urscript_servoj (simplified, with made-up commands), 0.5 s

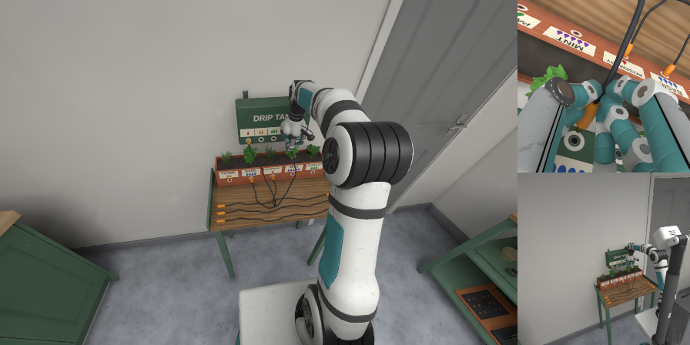R joints 6 20 81 1 70 -67, 660 -56 281, 16 0 -99, 47 88 7, 4, tips 0 -17 148, 16 -4 148, 5 1 149, -4 8 151, -25 -10 146. Torso joints 580. Base. Camera 24 175 732, 72 -10 -68, -14 -99 0
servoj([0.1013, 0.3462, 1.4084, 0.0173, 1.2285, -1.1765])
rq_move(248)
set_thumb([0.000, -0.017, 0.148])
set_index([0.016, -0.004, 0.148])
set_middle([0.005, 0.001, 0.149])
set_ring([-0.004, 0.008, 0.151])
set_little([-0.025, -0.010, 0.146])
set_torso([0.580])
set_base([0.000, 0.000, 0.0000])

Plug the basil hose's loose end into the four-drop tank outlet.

servoj([0.0942, 0.4263, 1.2868, 0.0165, 1.3005, -1.1723])
rq_move(255)
set_thumb([0.000, -0.008, 0.144])
set_index([0.008, -0.002, 0.144])
set_middle([-0.002, -0.003, 0.145])
set_ring([0.002, -0.003, 0.146])
set_little([-0.021, -0.007, 0.145])
set_base([0.000, 0.000, 0.0001])
